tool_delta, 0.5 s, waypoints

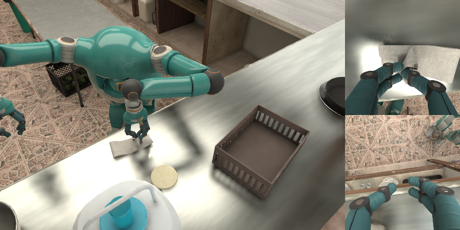R -564 676 583, 0 100 1, 86 0 52, 20, tips 0 -19 146, 12 18 146, -12 18 147. L -136 773 649, -1 100 0, -91 0 -42, 0, tips 0 7 146, 12 -6 147, -12 -7 145. Camera 816, 0 71 70, 100 0 0

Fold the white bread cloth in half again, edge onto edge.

R500500500500500500501t500500500i500500500m500500500 L500493506500500500500t500493497i500506497m500503499
